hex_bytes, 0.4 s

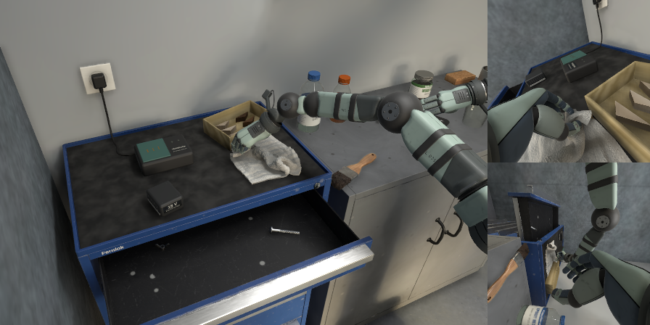R 480 525 889, -53 70 48, -81 -26 -52, 31, tips 13 18 105, 18 61 105, 3 61 105, -11 61 102. L -10 651 920, -27 89 38, 83 1 56, 6, tips 13 -28 104, 13 -56 105, 5 -37 60, -8 -34 53. Camera 806, 0 61 79, 100 0 0

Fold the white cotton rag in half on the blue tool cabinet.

8008008008008008009DD80080080080080080080080080080080080081C7EC6EE7E78C97F1D5D80186C8128017E081080080182B8007FF831
